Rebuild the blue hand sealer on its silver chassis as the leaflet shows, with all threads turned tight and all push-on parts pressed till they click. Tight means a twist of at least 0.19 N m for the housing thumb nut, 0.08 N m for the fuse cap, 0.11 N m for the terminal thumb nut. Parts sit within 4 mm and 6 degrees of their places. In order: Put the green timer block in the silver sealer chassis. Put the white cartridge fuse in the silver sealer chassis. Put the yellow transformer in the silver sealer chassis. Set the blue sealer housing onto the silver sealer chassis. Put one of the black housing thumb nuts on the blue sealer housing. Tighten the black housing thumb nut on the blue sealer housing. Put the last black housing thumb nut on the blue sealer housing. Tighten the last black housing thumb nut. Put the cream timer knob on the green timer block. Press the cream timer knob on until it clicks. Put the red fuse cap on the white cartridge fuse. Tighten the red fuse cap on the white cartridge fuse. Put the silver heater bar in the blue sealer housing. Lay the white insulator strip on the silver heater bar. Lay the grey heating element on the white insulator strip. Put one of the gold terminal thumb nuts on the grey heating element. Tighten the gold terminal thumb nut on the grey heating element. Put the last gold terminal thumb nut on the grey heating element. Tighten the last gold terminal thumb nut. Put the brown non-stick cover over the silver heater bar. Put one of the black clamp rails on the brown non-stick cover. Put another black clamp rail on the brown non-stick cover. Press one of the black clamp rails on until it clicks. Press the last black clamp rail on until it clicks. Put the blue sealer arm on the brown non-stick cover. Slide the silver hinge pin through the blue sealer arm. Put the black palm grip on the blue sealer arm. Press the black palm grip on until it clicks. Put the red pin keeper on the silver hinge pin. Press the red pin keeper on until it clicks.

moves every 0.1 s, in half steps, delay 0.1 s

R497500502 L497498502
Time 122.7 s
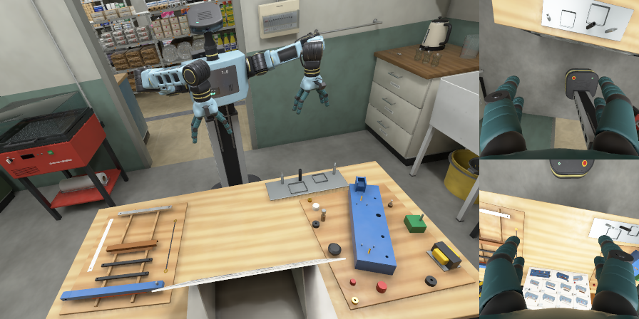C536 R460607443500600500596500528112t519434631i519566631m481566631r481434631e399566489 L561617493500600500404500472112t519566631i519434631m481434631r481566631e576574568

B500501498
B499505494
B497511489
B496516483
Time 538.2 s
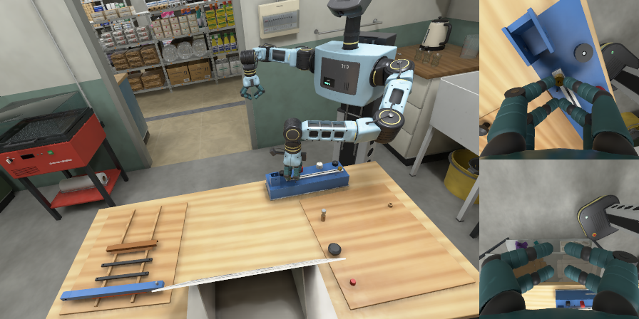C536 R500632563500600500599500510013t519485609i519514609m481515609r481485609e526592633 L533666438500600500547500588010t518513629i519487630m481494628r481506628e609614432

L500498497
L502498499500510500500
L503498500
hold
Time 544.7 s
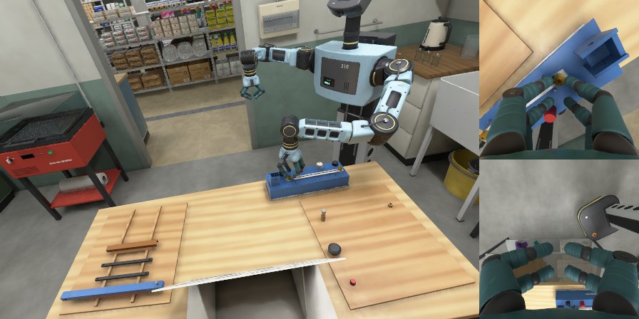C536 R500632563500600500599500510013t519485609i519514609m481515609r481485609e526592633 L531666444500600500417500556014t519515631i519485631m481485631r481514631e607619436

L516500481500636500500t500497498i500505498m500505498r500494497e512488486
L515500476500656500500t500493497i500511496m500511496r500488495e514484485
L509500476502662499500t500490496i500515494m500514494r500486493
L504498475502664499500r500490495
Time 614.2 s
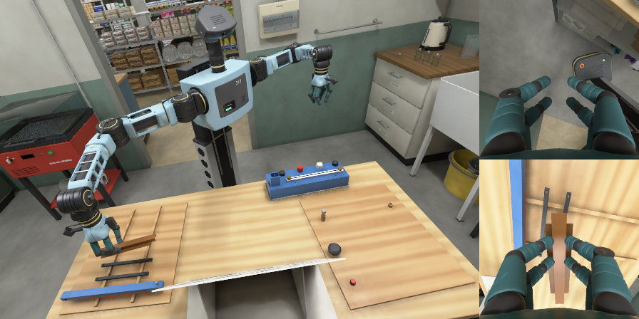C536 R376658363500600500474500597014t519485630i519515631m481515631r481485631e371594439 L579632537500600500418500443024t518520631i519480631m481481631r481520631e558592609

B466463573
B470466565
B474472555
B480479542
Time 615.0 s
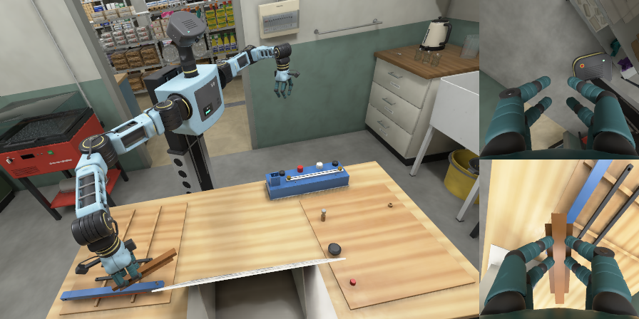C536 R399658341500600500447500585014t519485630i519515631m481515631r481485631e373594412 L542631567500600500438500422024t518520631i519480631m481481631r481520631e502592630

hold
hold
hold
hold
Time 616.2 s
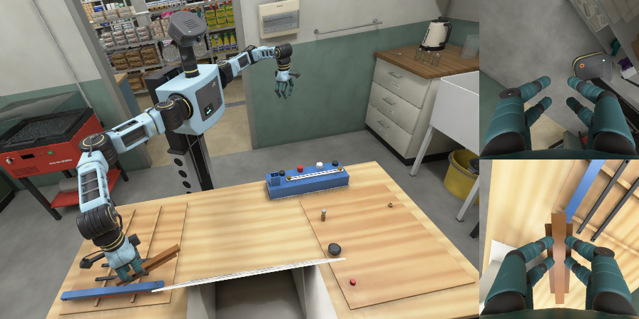C536 R403655344499600500448500585014t519485630i519515631m481515631r481485631e372593413 L543632567500600500438500422024t518520631i519480631m481481631r481520631e503592630

R589430565502508499500e497498502
R599434571502508499500
R605444576502510499500
R610456580502510499500
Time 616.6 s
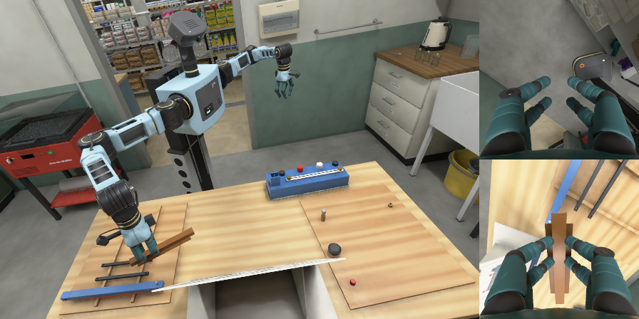C536 R416645353499600499451500587014t519485630i519515631m481515631r481485631e371592414 L543632567500600500438500422024t518520631i519480631m481481631r481520631e503592630

R614472582502510499500
R618484584502510499500
R619492585502510499500e539508465
R621496587502510499500
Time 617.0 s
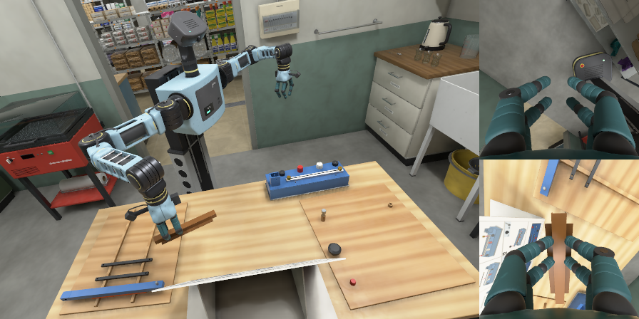C536 R434639365499600499456501590014t519485630i519515631m481515631r481485631e374592412 L543632567500600500438500422024t518520631i519480631m481481631r481520631e503592630

R622498588502510499500
R622498588502510499500
R622498588502510499500
R621498587502510499500
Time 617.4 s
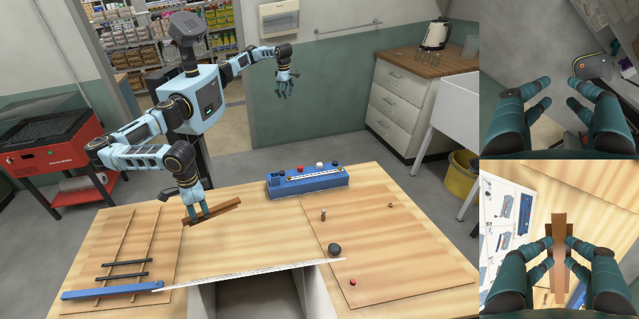C536 R453639378499600499461501592014t519485630i519515631m481515631r481485631e382593406 L543632567500600500438500422024t518520631i519480631m481481631r481520631e503592630

R622500586502510499500
R622500586502510499500
R622500586502510499500
R621498587500510497500
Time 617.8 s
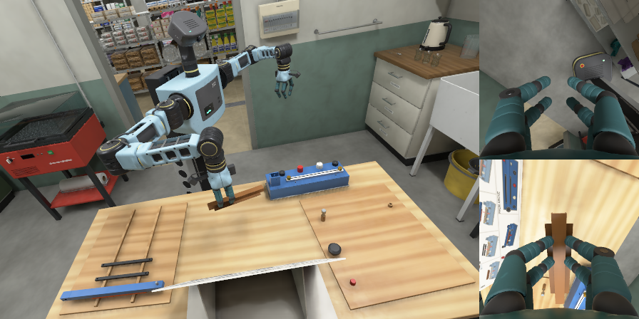C536 R472639391499600499466500594014t519485630i519515631m481515631r481485631e397593399 L543632567500600500438500422024t518520631i519480631m481481631r481520631e503592630

R621498587500510497500
R621498587500510497500e629502488
R621498587502510499500e634500499
R621498587500512497500e636498510
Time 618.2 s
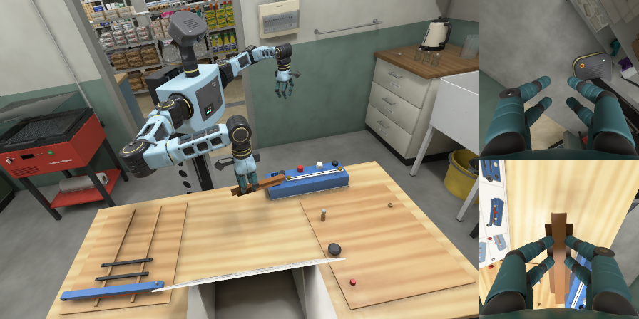C536 R491639404499600499472500596014t519485630i519515631m481515631r481485631e416594395 L543632567500600500438500422024t518520631i519480631m481481631r481520631e503592630

R621500587500512497500e636500520
R619502585500510497500e633500530
R614510582500510497500e623502537
R608518576500508497500e617502545
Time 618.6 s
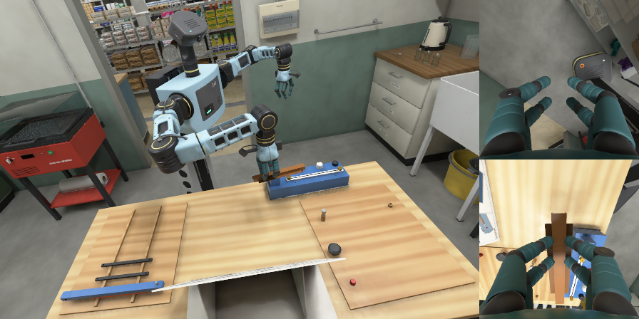C536 R510639417499600500478500597014t519485630i519515631m481515631r481485631e437594398 L543632567500600500438500422024t518520631i519480631m481481631r481520631e503592630

R599532571500508497500
R592544566500508497500
R583558560500508497500
R578568554500508497500
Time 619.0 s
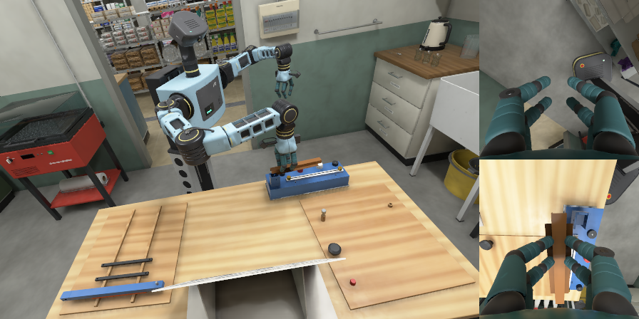C536 R526643429498600500482500598014t519485630i519515631m481515631r481485631e454595405 L543632567500600500438500422024t518520631i519480631m481481631r481520631e502592630

R572572549
R568572547499506498500
R559566541
R549556535498504497500
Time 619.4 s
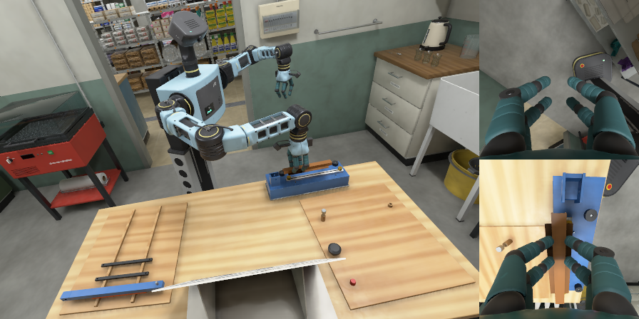C536 R538654437498600501486499599014t519485630i519515631m481515631r481485631e465599414 L543632567500600500438500422024t518520631i519480631m481481631r481520631e502592630

R536542525
R525528516499502496500
R513516508500502497500
R504508502
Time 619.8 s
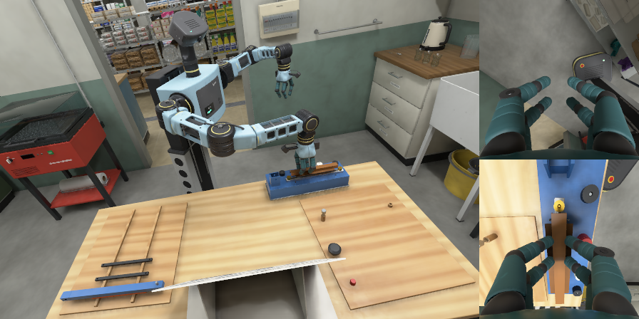C536 R545662443499600500488500599014t519485630i519515631m481515631r481485631e472602421 L543632567500600500438500422024t518520631i519480631m481481631r481520631e502592630

Rt500510496i500479490
hold
hold
hold
hold
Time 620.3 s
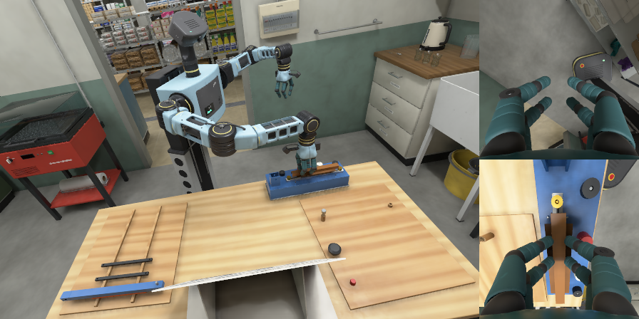C536 R546663443499600500488500599014t519485630i519515631m481515631r481485631e472602422 L543632567500600500438500422024t518520631i519480631m481481631r481520631e502592630

R498498497
R496498495
hold
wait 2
R496502498
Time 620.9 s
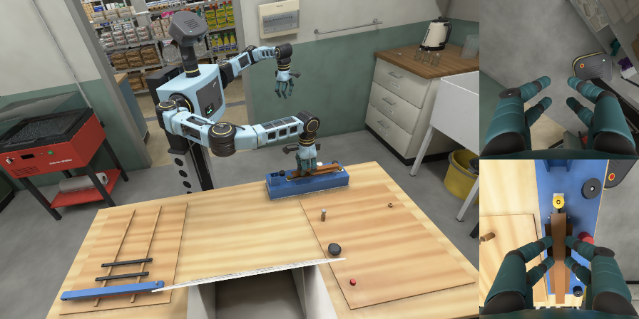C536 R546663443499600500488500599014t519485630i519515631m481515631r481485631e472602422 L543632567500600500438500422024t518520631i519480631m481481631r481520631e502592630

hold
R494506499
R494510499
R494514499500502500500
R494516499
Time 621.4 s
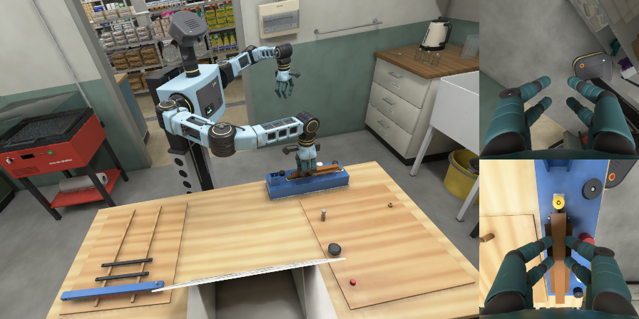C536 R546664443499600500488500599014t519485630i519515631m481515631r481485631e472603422 L543632567500600500438500422024t518520631i519480631m481481631r481520631e502592630

R496518498
R496520498
R496522498
R497522500
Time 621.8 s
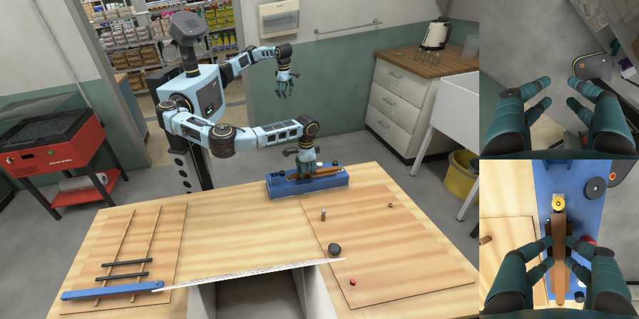C536 R545667442499600500489500599014t519485630i519515631m481515631r481485631e472604422 L543632567500600500438500422024t518520631i519480631m481481631r481520631e502592630

R497518500
R497512500
hold
hold
